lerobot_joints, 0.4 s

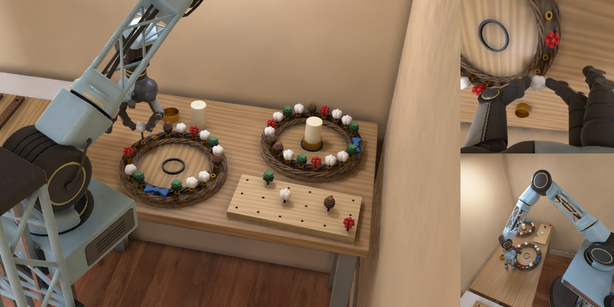R joints 6 56 44 109 -60 42 -44, 617 279 105, -1 0 -100, -47 88 0, 26, tips 0 -24 175, 30 95 176, 0 25 178, -30 95 176. Torso joints 622. Base. Camera -499 -821 1271, 63 44 -64, 57 -82 1
{"j1.pos": 6.4, "j2.pos": 56.3, "j3.pos": 43.7, "j4.pos": 108.9, "j5.pos": -59.7, "j6.pos": 41.8, "j7.pos": -44.2, "grip.pos": 17, "thumb_x.pos": 0.0, "thumb_y.pos": -24.4, "thumb_z.pos": 175.3, "index_x.pos": 30.3, "index_y.pos": 95.0, "index_z.pos": 176.0, "middle_x.pos": 0.0, "middle_y.pos": 25.2, "middle_z.pos": 177.5, "ring_x.pos": -30.3, "ring_y.pos": 95.4, "ring_z.pos": 175.9, "t1.pos": 622.0, "forward.pos": 0.0, "left.pos": 0.0, "turn_left.pos": 0.0}

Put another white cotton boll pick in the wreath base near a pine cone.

{"j1.pos": 6.2, "j2.pos": 56.6, "j3.pos": 43.3, "j4.pos": 109.0, "j5.pos": -60.2, "j6.pos": 41.2, "j7.pos": -43.9, "grip.pos": 8, "thumb_x.pos": 0.0, "thumb_y.pos": -2.8, "thumb_z.pos": 166.5, "index_x.pos": 30.3, "index_y.pos": 94.6, "index_z.pos": 176.2, "middle_x.pos": 0.0, "middle_y.pos": -9.8, "middle_z.pos": 162.6, "ring_x.pos": -30.3, "ring_y.pos": 95.6, "ring_z.pos": 175.8, "t1.pos": 622.0, "forward.pos": 0.0, "left.pos": 0.0, "turn_left.pos": 0.0}
